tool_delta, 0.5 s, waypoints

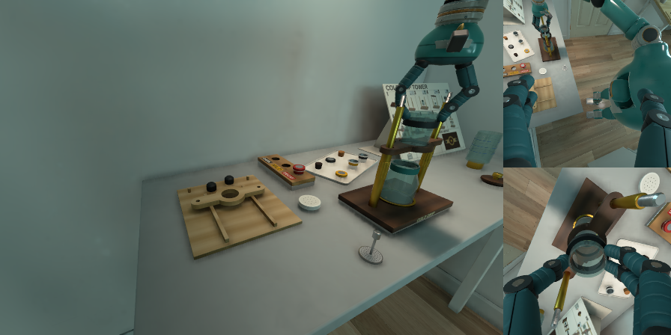R 348 67 423, -1 100 2, -87 -2 50, 41, tips 0 -29 145, 12 29 147, -12 29 147. L -125 -330 164, 69 72 -6, 9 -17 -98, 126, tips 0 75 145, 12 -74 147, -12 -74 147. Base. Head -9 24. Camera 1051, 0 41 91, 100 0 0

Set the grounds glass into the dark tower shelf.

R500499536500500500485t500511497i500489497m500491498 L500500500 B500500500
